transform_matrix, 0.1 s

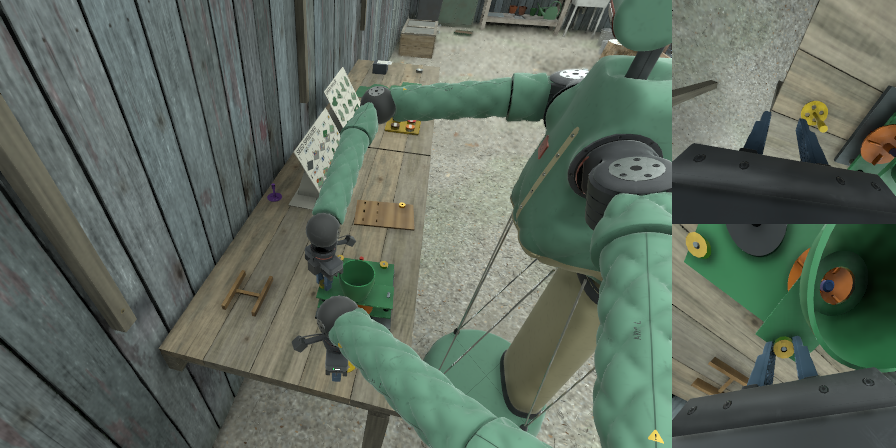R 670 239 126, 0 0 -100, -83 55 0, 25. L 571 479 121, 0 -1 -100, 19 -98 1, 36. Base. Camera 484 890 944, 17 -73 -66, -97 -24 2
right matrix: -0.552 -0.834 0.001 0.670 -0.834 0.552 -0.005 0.239 0.004 -0.003 -1.000 0.126; gripper: 0.025
left matrix: 0.982 0.187 0.002 0.571 0.187 -0.982 -0.008 0.479 0.000 0.008 -1.000 0.121; gripper: 0.036
base: 0.000 0.000 0.000

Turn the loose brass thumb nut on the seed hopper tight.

right matrix: -0.633 -0.774 -0.001 0.670 -0.774 0.633 -0.005 0.239 0.005 -0.003 -1.000 0.125; gripper: 0.000
left matrix: 0.982 0.187 0.002 0.571 0.187 -0.982 -0.008 0.479 0.000 0.009 -1.000 0.121
